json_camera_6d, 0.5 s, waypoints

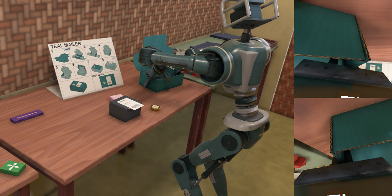R 177 -145 2041, -45 60 67, -71 21 -67, 9. L 2 -85 1894, -50 64 58, -68 12 -72, 24. Base. Camera 723, 10 -91 -41
{"right": {"position": [0.177, -0.145, 2.041], "rotation": [0.540, 0.775, -0.329, -0.711, 0.211, -0.670], "gripper": 0.009}, "left": {"position": [0.002, -0.085, 1.894], "rotation": [0.534, 0.757, -0.377, -0.679, 0.119, -0.725], "gripper": 0.024}, "base": [0.000, 0.000, 0.000]}

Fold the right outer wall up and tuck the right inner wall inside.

{"right": {"position": [0.181, -0.140, 2.051], "rotation": [0.550, 0.763, -0.339, -0.726, 0.237, -0.646], "gripper": 0.024}, "left": {"position": [-0.004, -0.076, 1.887], "rotation": [0.516, 0.779, -0.356, -0.664, 0.101, -0.740], "gripper": 0.024}, "base": [0.000, 0.000, 0.001]}
